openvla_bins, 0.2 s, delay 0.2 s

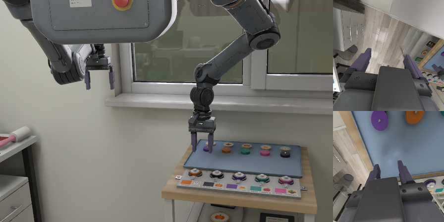R 137 144 1465, 3 96 27, 96 5 -29, 52. L -280 -104 1623, 4 96 27, 99 0 -13, 94. Base. Camera 586, -4 -96 -27

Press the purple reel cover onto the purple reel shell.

136 123 155 128 128 128 140 128 128 128 128 128 128 255 128 128 128
